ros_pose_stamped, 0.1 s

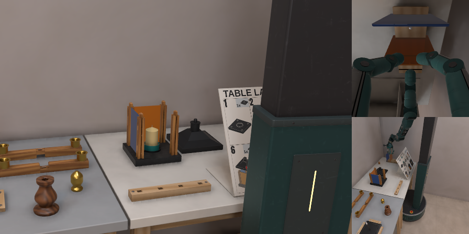R 453 -235 905, -6 -1 -100, -38 -93 3, 24, tips 0 -20 152, 17 10 153, -17 10 153. Base. Camera -1012 539 1350, 92 -24 -31, -23 -97 5
pose: {position: {x: 0.4527, y: -0.2346, z: 0.9048}, orientation: {x: 0.981, y: -0.193, z: -0.028, w: 0.010}}
gripper: {position: 0.0235}
thumb: {thumb_x: 0.0000, thumb_y: -0.0203, thumb_z: 0.1522}
index: {index_x: 0.0171, index_y: 0.0099, index_z: 0.1528}
middle: {middle_x: -0.0175, middle_y: 0.0101, middle_z: 0.1525}
base: {forward: 0.0000, left: 0.0000, turn_left: 0.000}

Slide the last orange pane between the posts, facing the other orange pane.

pose: {position: {x: 0.4528, y: -0.2347, z: 0.8927}, orientation: {x: 0.981, y: -0.193, z: -0.028, w: 0.010}}
gripper: {position: 0.0237}
thumb: {thumb_x: 0.0000, thumb_y: -0.0208, thumb_z: 0.1522}
index: {index_x: 0.0173, index_y: 0.0097, index_z: 0.1528}
middle: {middle_x: -0.0177, middle_y: 0.0099, middle_z: 0.1525}
